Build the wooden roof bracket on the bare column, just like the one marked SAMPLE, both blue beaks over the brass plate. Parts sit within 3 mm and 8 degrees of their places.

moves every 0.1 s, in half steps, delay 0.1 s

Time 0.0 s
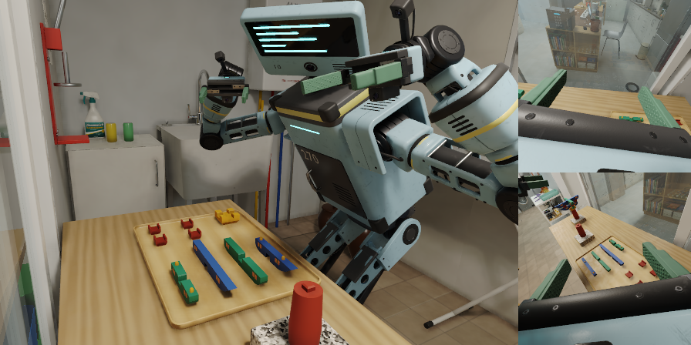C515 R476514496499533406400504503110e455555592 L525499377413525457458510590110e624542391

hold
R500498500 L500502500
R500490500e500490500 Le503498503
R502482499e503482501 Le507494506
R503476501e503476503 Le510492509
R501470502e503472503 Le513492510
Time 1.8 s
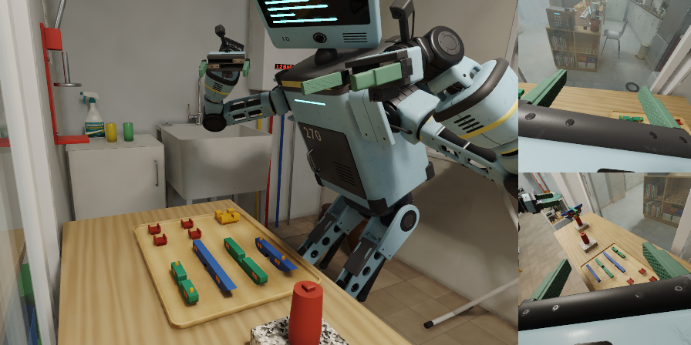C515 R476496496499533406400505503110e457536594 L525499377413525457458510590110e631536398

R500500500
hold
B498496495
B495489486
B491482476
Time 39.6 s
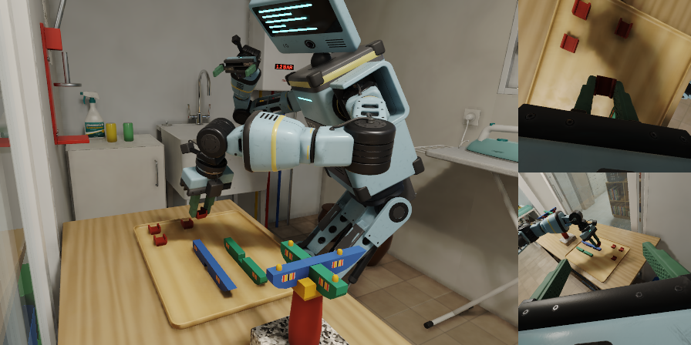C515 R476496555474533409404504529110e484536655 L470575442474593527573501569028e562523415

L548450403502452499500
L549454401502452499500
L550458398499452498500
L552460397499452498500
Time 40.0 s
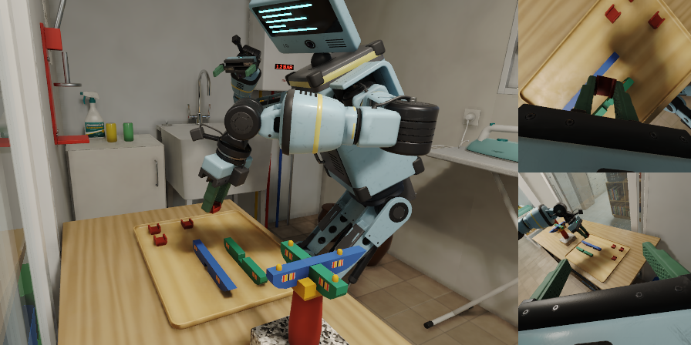C515 R476496555474533409404504529110e484536655 L481564420466593516542500591028e578514413

L554464397500452500500
L553466395500450500500
L555470394500450500500
L555474394497452499500e533482506
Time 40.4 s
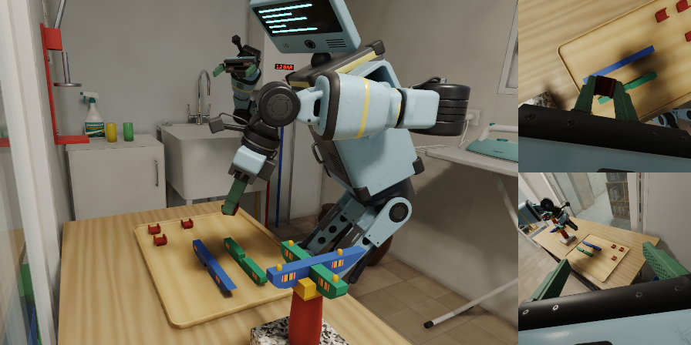C515 R476496556474533409404504529110e484536655 L493556397462593503506499600028e589506414

L557476393497452499500e528494505
L557478393500452500500e519492505
L557484393500454500500e510492502
L553488399499458498500
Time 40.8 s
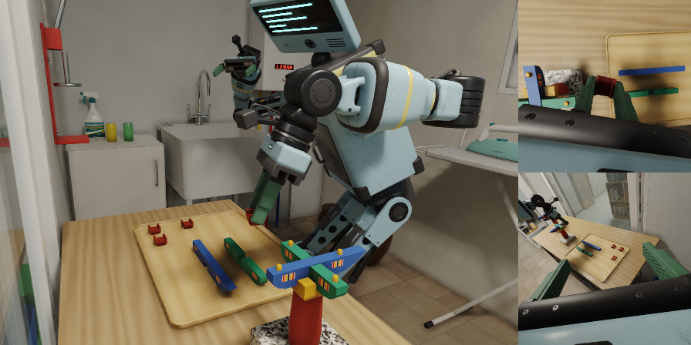C515 R476496555474533409404504529110e484536655 L505551374464593489469499595028e593504415

L548494414497470499500
L538502432498484501500
L524508455
L513512475
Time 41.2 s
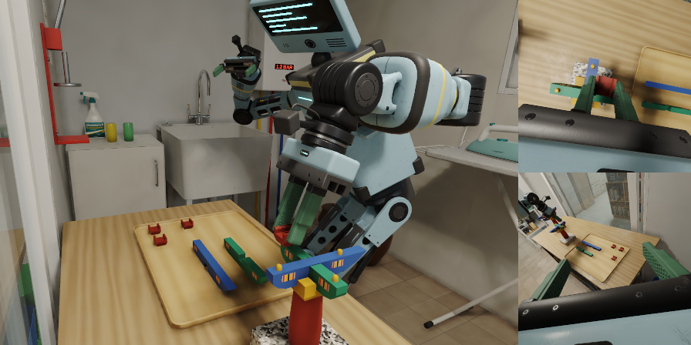C515 R476496555474533409404504529110e484536655 L515550356467593482452499587028e592504415

L506510489499500498500
L502504495
L499502498
hold
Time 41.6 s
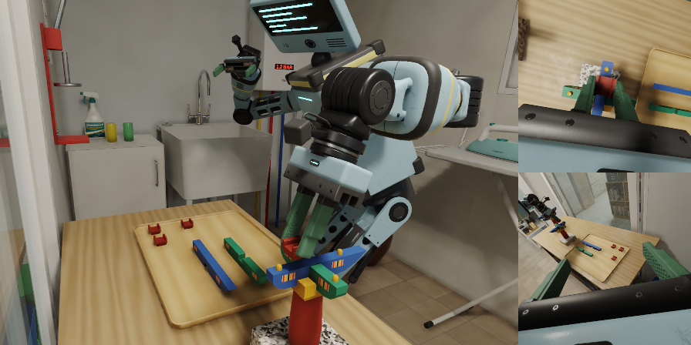C515 R476496556474533409404504529110e484536655 L516552354467593482452500587028e591505415

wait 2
L498500501
L495500498
L491500495
L490500496
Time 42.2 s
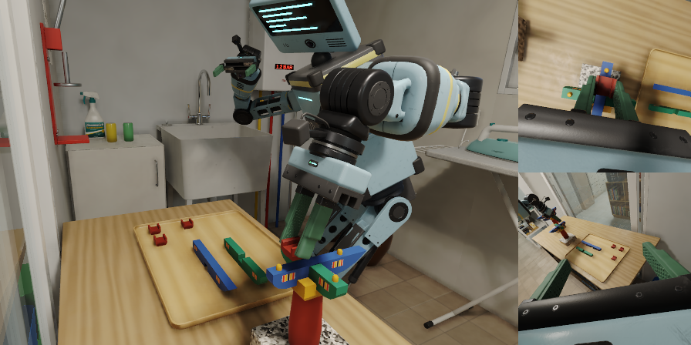C515 R476496556474533409404504529110e484536655 L516552354467593482452500588028e590506415

L490500496
L490502496
L491502495
L491500495
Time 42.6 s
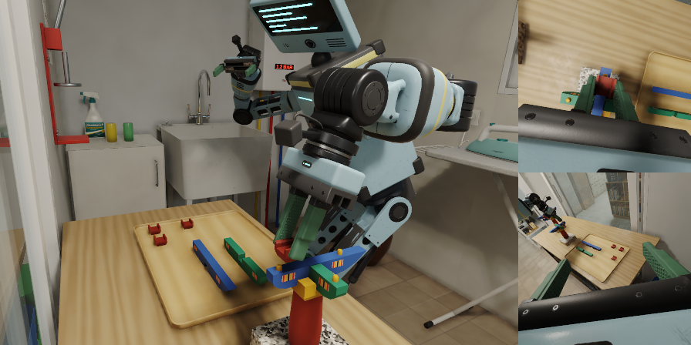C515 R476496556474533409404504529110e484536655 L513552353467593482452500588028e588507414

L490500498498502501500
L490502498
L494504496
L496506495
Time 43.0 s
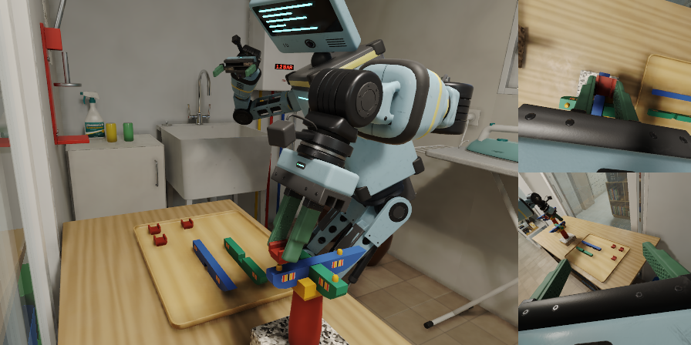C515 R476496556474533409404504529110e484536655 L511553352467593482452500588028e586508414

L497508497
L498510501
L500512500
L500510500
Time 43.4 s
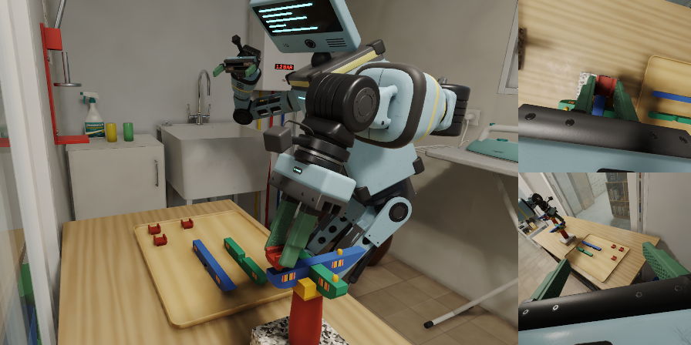C515 R476496555474533409404504529110e484536655 L511554351467593482452500588028e585508414

L500508500
hold
hold
hold
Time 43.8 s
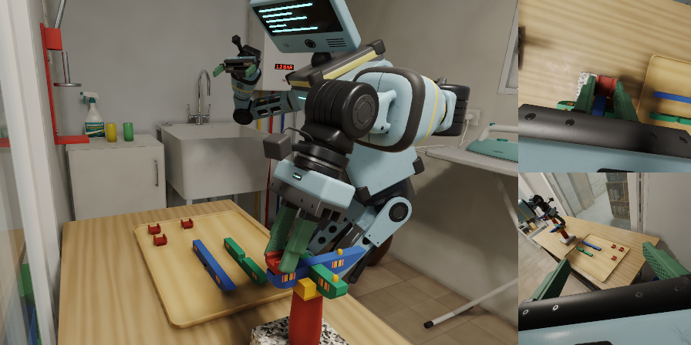C515 R476496555474533409404504529110e484536655 L511556351467593482452500588028e585509414

L500500500500500500519
hold
hold
hold
L500490500
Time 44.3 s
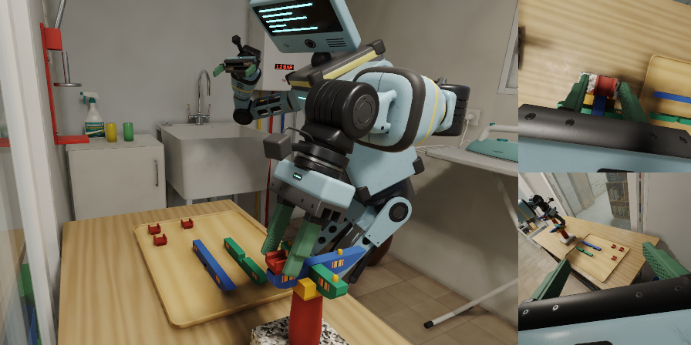C515 R476496555474533409404504529110e484536655 L511556351467593482452500588047e585508414

L500472500
L490458517500502500500
L475456550500504500500
L461468577500514500500
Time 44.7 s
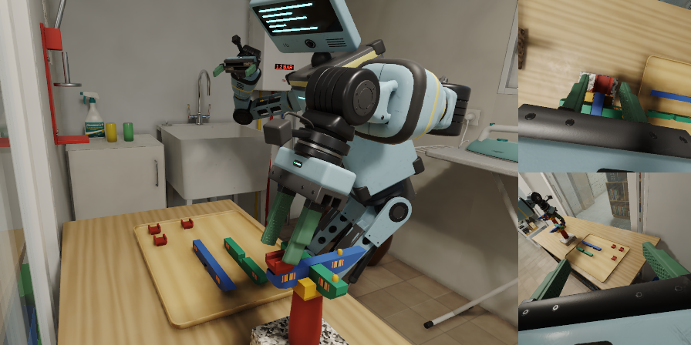C515 R476496555474533409404504529110e484536655 L509549354466592482453500588047e586507414

L450486597500530500500
L446504608502540499500
L448514612502544499500
L448520612502544499500
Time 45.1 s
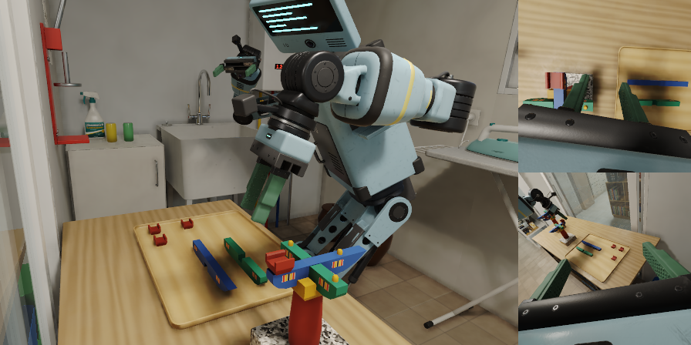C515 R476496555474533409404504529110e484536655 L498547376464593490475501597047e587507414

L448522612502544499500
L447526610502546499500
L449530609502546499500
L450534608503544501500
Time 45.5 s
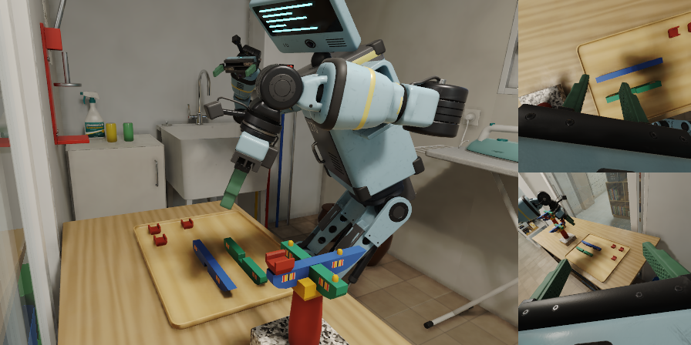C515 R476496556474533409404504529110e484536655 L487552400463593503509500600047e581511413

L450538606501544502500
L452540605500544500500e442530501
L453542605502544499500
L453542603500544500500
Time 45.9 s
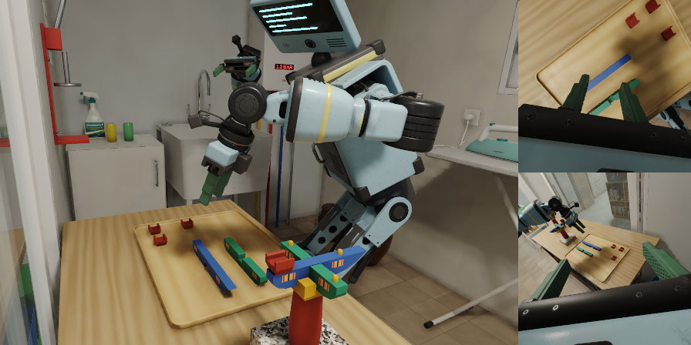C515 R476496555474533409404504529110e484536655 L476561424467593515542500591047e569518414

L454548602500544500500
L454550602500544500500
L455552599500544500500
L458554596500542500500
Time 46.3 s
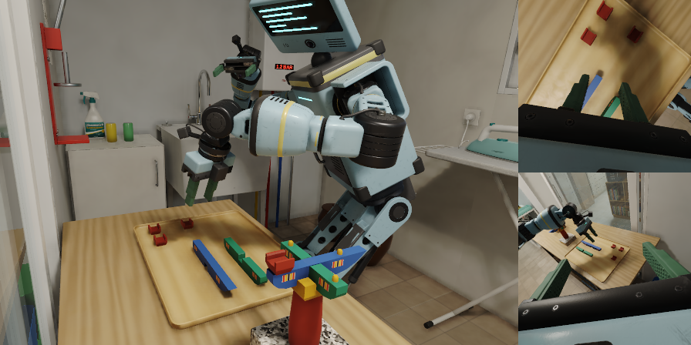C515 R476496555474533409405504529110e484536655 L465572447474593526570500571047e552528418

L459556592500540500500e427532533
L464550583500530500500e436530534
L470540567500518500500e451528532
L477534549500508500500
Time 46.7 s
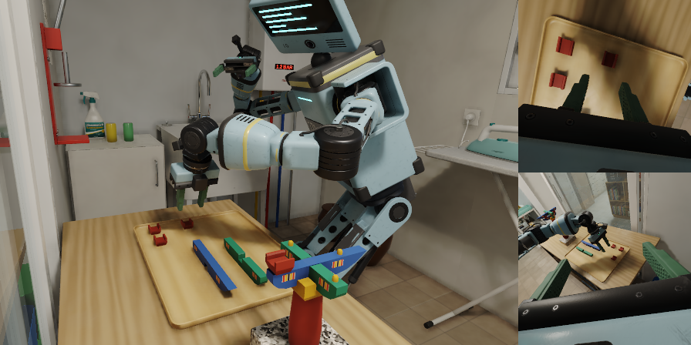C515 R476496556474533409405504529110e484536655 L457583466482593531586500550047e538535425

L484526533
L492516521
L495506509
L497502503
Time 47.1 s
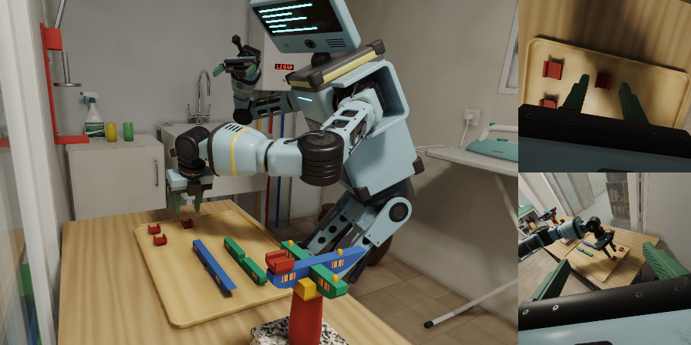C515 R476496555474533409404504529110e484536655 L453588472483593532587500548047e535537428

hold
hold
hold
L502516499500502500500
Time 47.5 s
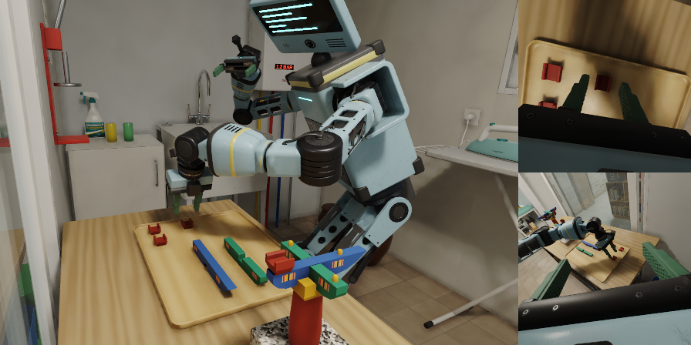C515 R476496555474533409404504529110e484536655 L453588473483593532587500549047e535537428

L504532498
L502536499
L500532500499502503500
L500528500
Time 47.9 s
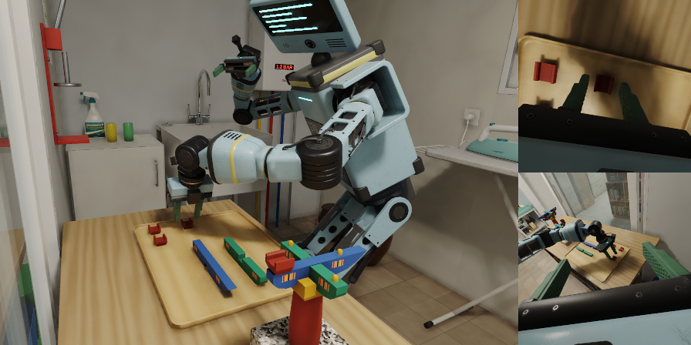C515 R476496555474533409404504529110e484536655 L453595472483593532588500547047e535540429

L502522499500500500500
L500512500
L500504500
hold
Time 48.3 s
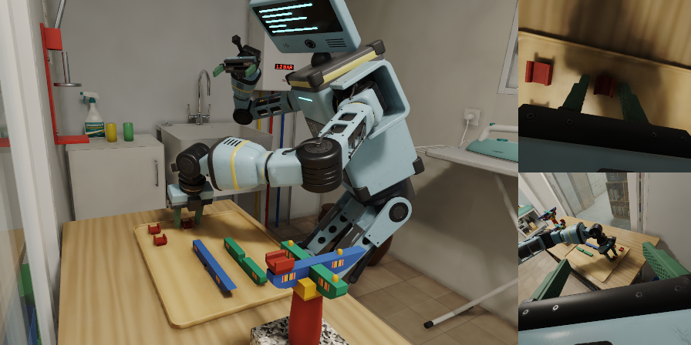C515 R476496555474533409404504529110e484536655 L454598472483593532588500547047e535541430

L500500500500500500460
L500500500500500500460
L500500500500500500460
L500500500500500500471
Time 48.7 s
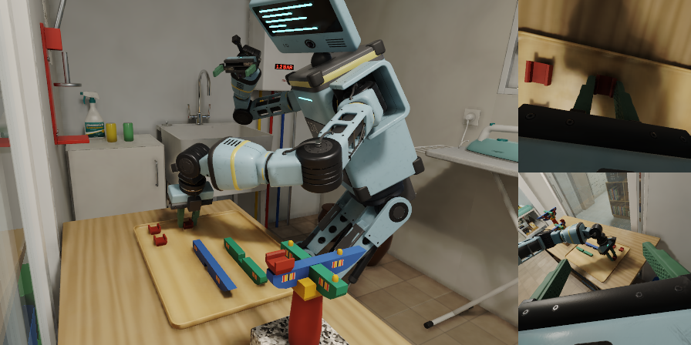C515 R476496555474533409404504529110e484536655 L454598472483593532588500547028e536541429

hold
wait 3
L500480500
L503458497
L516438480500494500500
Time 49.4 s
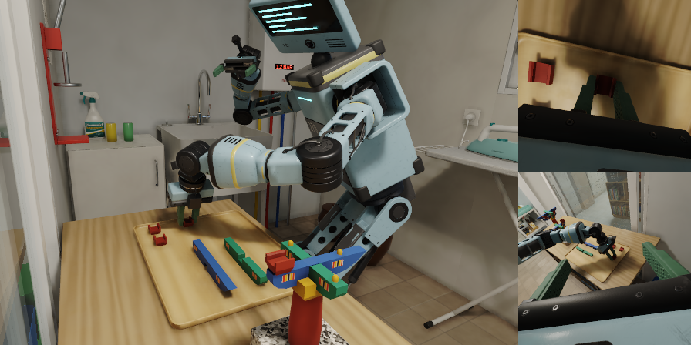C515 R476496555474533409404504529110e484536655 L454594472482593532588501547028e536539429

L531426461500486500500
L546424439500476500500
L557432426502464499500
L565442418502458499500
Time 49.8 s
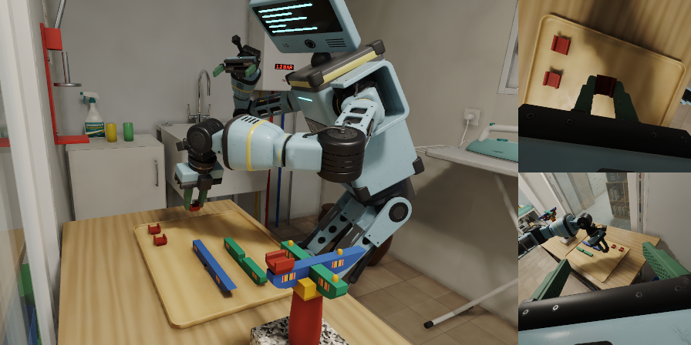C515 R476496555474533409404504529110e484536655 L463578460476593528578501563028e549531420

L568448415501456497500
L571454411499456498500
L572460408500458500500
L571464407500458500500
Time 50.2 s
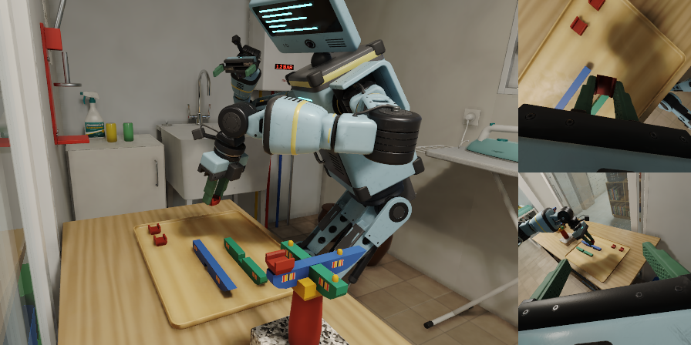C515 R476496556474533409404504529110e484536655 L479568440469593519552501585028e571518413

L573466406502456499500
L573468406500456500500
L576472407500458500500e585442516
L576474407500458500500e578454521
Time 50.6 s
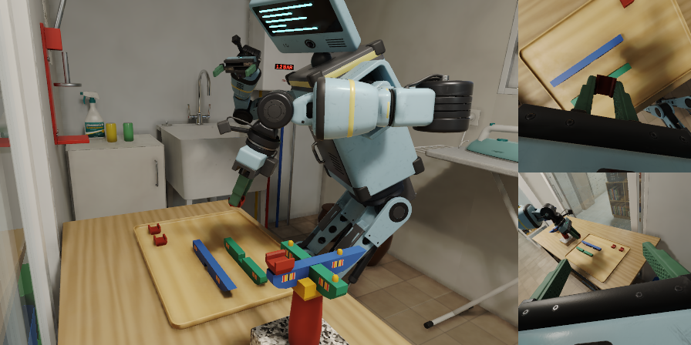C515 R476496556474533409404504529110e484536655 L496561420464593508521500598028e592504415

L574474403500456500500
L576476402499456498500
L578478403499456498500
L578482403500456500500e550476525
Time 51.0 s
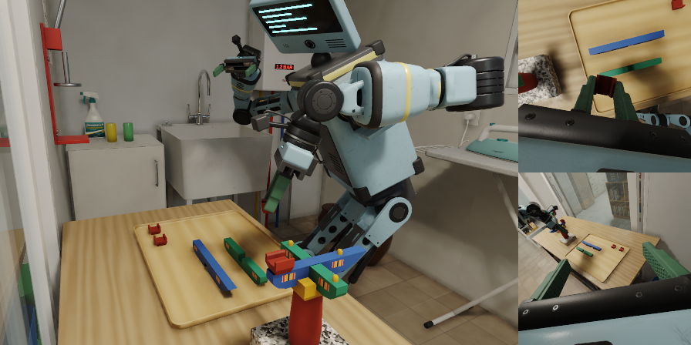C515 R476496556474533409404504529110e484536655 L513555398464593496487500599028e606495421

L578482403500456500500
L577484406499458498500
L574488410499464498500
L565492422498476501500
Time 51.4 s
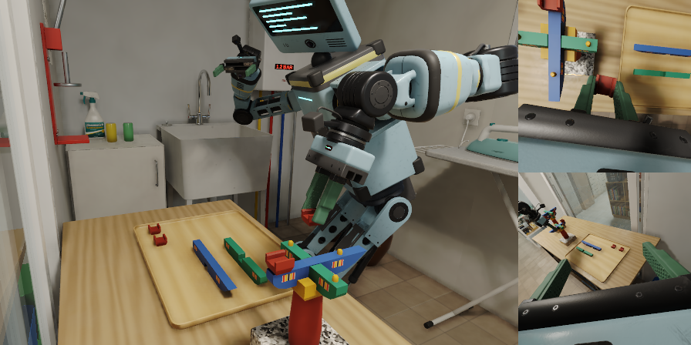C515 R476496556474533409404504529110e484536655 L530552378467593485457499590028e613491425

L551496437498486501500
L536500456e504508500
L522506475e501510497
L510504487
